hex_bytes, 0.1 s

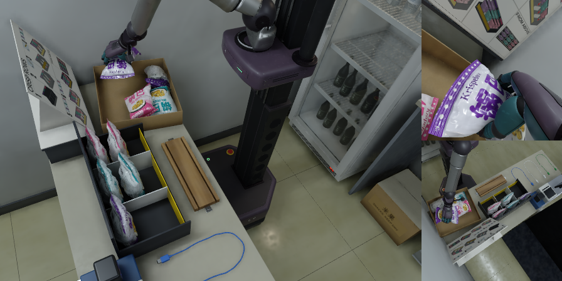R -327 909 1138, 4 95 32, -100 5 -3, 70, tips 15 2 124, 21 89 126, 4 86 126, -12 84 122, -28 84 109. Base. Camera 1896, 6 77 63, 100 -8 0

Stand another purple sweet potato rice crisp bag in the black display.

8427AF7DF8018657F96DA800800800800800800800800800800800800800800800800800800
